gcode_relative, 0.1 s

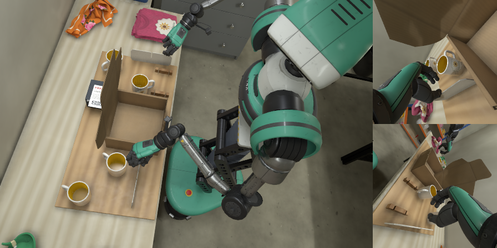R 381 -338 189, 46 1 -89, 17 98 10, 23, tips 15 28 124, 24 66 125, 6 65 125, -10 40 66, -21 39 60. L 413 220 150, 4 47 -88, -99 -10 -10, 22, tips 15 -29 124, 24 -66 126, 7 -65 126, -10 -40 66, -22 -39 60. Base. Camera 394 569 1242, -12 -45 -88, -98 -11 19

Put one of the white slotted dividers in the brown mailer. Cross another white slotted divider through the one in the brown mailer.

T1 G91 G1 X-0.2 Y-4.0 Z-4.3 A-0.3 B-1.0 C1.1 S22.4
T2 G91 G1 X0.8 Y-0.9 Z-1.4 A0.1 B0.3 C-0.8 S21.6
